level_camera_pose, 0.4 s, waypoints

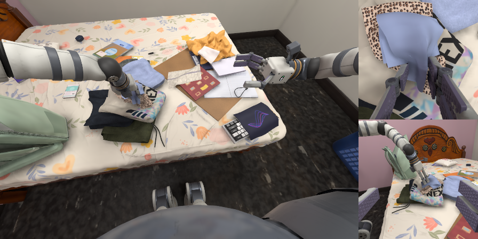R 206 288 337, -100 7 3, 4 10 99, 120. L -226 464 381, -7 93 36, 94 -6 33, 33. Camera 592, 0 89 46, 100 0 0
R552572334400507503504510599120 L444616345493593536594494533033

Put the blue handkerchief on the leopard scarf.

L444609344493593535594494533070
